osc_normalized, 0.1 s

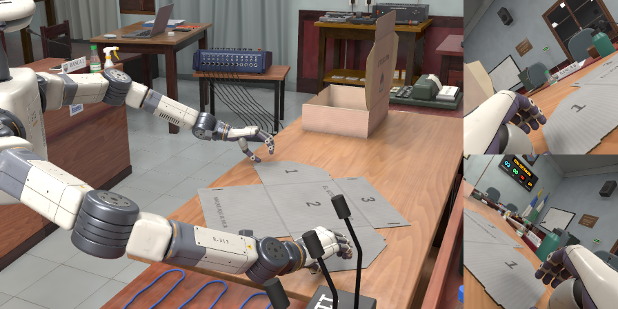R 768 -290 32, 51 37 -77, 71 32 63, 39, tips 10 19 124, 21 73 125, 4 72 125, -12 73 122, -27 75 109. L 761 380 31, 57 -26 -78, -77 16 -62, 37, tips 10 -20 124, 21 -73 125, 4 -72 125, -12 -73 122, -27 -75 109. Camera 400 -1350 695, 14 93 -35, 99 -15 -1

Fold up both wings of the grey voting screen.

[0.003, 0.003, 0.057, 0.000, 0.000, 0.000, 0.25, 0.000, 0.000, 0.000, 0.000, 0.000, 0.000, 0.000, 0.000, 0.000, 0.000, 0.000, 0.000, 0.000, 0.000, 0.000, 0.000, -0.008, 0.058, 0.001, -0.007, 0.004, 0.23, 0.000, 0.000, 0.000, 0.000, 0.000, 0.000, 0.000, 0.000, 0.000, 0.000, 0.000, 0.000, 0.000, 0.000, 0.000]
